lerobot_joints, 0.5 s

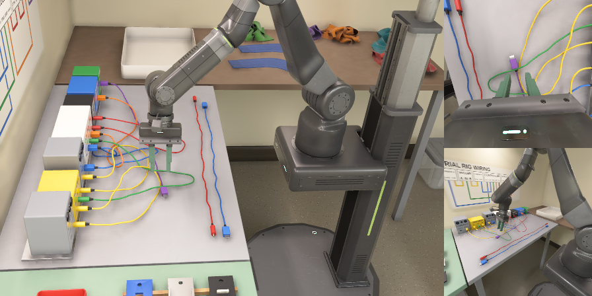R joints -18 43 85 19 49 -82, 554 152 868, 1 25 -97, 100 -3 0, 31. Torso joints 431. Base. Camera 564 1259 1689, -13 -82 -56, -99 11 6
{"j1.pos": -18.0, "j2.pos": 42.6, "j3.pos": 85.1, "j4.pos": 18.5, "j5.pos": 48.6, "j6.pos": -82.3, "grip.pos": 28, "t1.pos": 430.6, "forward.pos": 0.0, "left.pos": 0.0, "turn_left.pos": 0.0}

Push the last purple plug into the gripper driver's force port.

{"j1.pos": -21.4, "j2.pos": 43.9, "j3.pos": 85.4, "j4.pos": 19.4, "j5.pos": 46.8, "j6.pos": -81.4, "grip.pos": 28, "t1.pos": 430.6, "forward.pos": 0.0, "left.pos": 0.0, "turn_left.pos": 0.0}
